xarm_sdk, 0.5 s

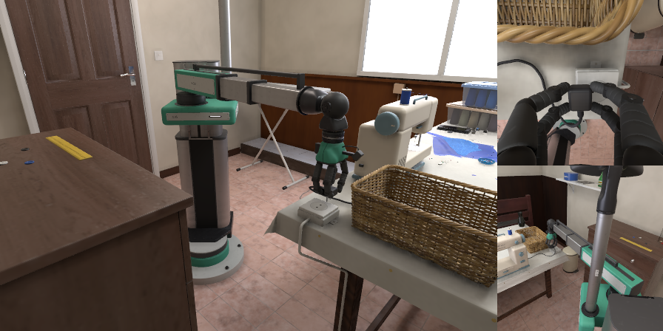R 742 531 80, 2 2 -100, 72 -70 0, 29, tips 18 -22 146, 18 23 146, -18 22 146, -18 -22 146. Camera 1562 309 481, -93 -2 -37, -2 100 -1
arm.set_servo_cartesian([742.0, 530.6, 79.5, 180.0, -2.0, 45.9])
arm.set_gripper_position(193)
arm.move_thumb(18.4, -22.1, 145.5)
arm.move_index(18.4, 22.6, 145.7)
arm.move_middle(-18.4, 22.4, 145.9)
arm.move_ring(-18.4, -22.3, 145.8)

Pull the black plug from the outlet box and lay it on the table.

arm.set_servo_cartesian([706.5, 583.1, 80.8, 180.4, -5.8, 47.1])
arm.set_gripper_position(92)
arm.move_thumb(18.4, 15.3, 124.1)
arm.move_index(18.4, -28.2, 110.9)
arm.move_middle(-18.4, -28.7, 111.0)
arm.move_ring(-18.4, 28.2, 111.1)
